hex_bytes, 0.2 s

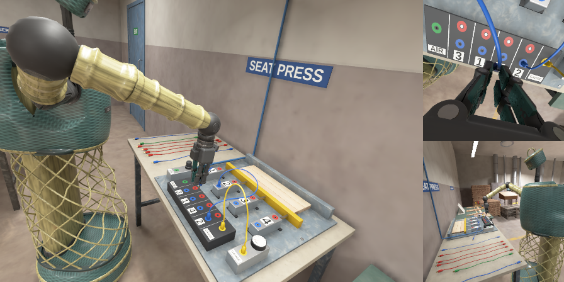R 3 459 712, -7 100 -4, 53 0 -85, 14. Base. Camera 649, 5 38 92, 99 -12 0

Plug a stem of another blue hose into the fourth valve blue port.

7BD8C59C0801A147FFFFF800800800
